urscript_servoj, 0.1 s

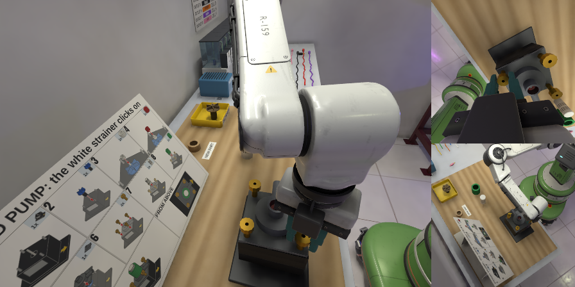R joints 11 99 -115 113 -91 64 -150, 621 247 139, 0 0 -100, 94 -34 0, 25. Torso joints 446. Base. Camera 691 446 494, 23 -74 -63, -97 -21 -10
servoj([0.1959, 1.7291, -2.0024, 1.9725, -1.5892, 1.1122, -2.6141])
rq_move(186)
set_torso([0.446])
set_base([0.000, 0.000, 0.0000])

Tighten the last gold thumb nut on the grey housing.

servoj([0.1959, 1.7291, -2.0025, 1.9725, -1.5894, 1.1121, -2.6133])
rq_move(225)
